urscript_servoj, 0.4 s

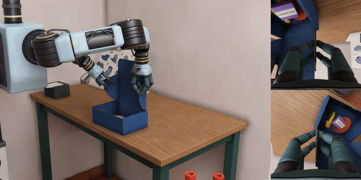R joints 102 29 -113 80 -78 71 114, 560 -142 188, 7 3 -100, -40 92 0, 0, tips 19 -5 130, 19 8 130, -19 7 130, -19 -6 130. L joints 65 47 -82 115 34 -59 -32, 547 93 174, 65 -25 -71, 35 93 0, 0, tips 19 5 130, 19 -7 131, -19 -7 130, -19 6 131. Torso joints 751. Base. Camera -407 -1219 611, 63 73 -28, 76 -65 0
servoj([1.7779, 0.5127, -1.9687, 1.4002, -1.3692, 1.2407, 1.9950]) # right
rq_move(255) # right
set_thumb([0.019, -0.005, 0.130]) # right
set_index([0.019, 0.008, 0.130]) # right
set_middle([-0.019, 0.007, 0.130]) # right
set_ring([-0.019, -0.006, 0.130]) # right
servoj([1.1362, 0.8237, -1.4362, 2.0157, 0.5890, -1.0336, -0.5594]) # left
rq_move(255) # left
set_thumb([0.019, 0.005, 0.130]) # left
set_index([0.019, -0.007, 0.131]) # left
set_middle([-0.019, -0.007, 0.130]) # left
set_ring([-0.019, 0.006, 0.131]) # left
set_torso([0.751])
set_base([0.000, 0.000, 0.0000])

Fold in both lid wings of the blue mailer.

servoj([1.8078, 0.4937, -2.0008, 1.4712, -1.4106, 1.2067, 2.4242]) # right
set_thumb([0.019, 0.017, 0.115]) # right
set_index([0.019, -0.028, 0.104]) # right
set_middle([-0.019, -0.027, 0.105]) # right
set_ring([-0.019, 0.027, 0.105]) # right
servoj([1.1047, 0.6148, -1.4528, 1.9858, 0.3618, -1.4023, -0.1767]) # left
set_thumb([0.019, -0.019, 0.115]) # left
set_index([0.019, 0.028, 0.104]) # left
set_middle([-0.019, 0.027, 0.105]) # left
set_ring([-0.019, -0.028, 0.104]) # left
set_base([0.000, 0.000, -0.0002])
